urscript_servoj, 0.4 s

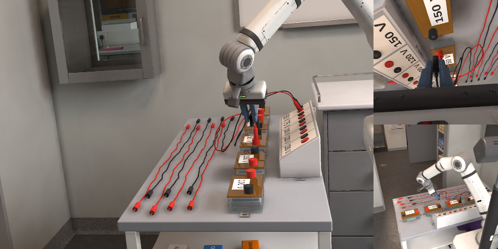R joints -34 32 98 -24 74 144, 503 194 158, -7 -53 -85, 99 -13 0, 11. Torso joints 518. Camera 351 1624 516, 22 -94 -25, -97 -21 -9
servoj([-0.5973, 0.5661, 1.7032, -0.4275, 1.2914, 2.5073])
rq_move(229)
set_torso([0.518])

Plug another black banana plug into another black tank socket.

servoj([-0.6104, 0.6487, 1.7098, -0.4640, 1.2749, 2.5661])
rq_move(255)
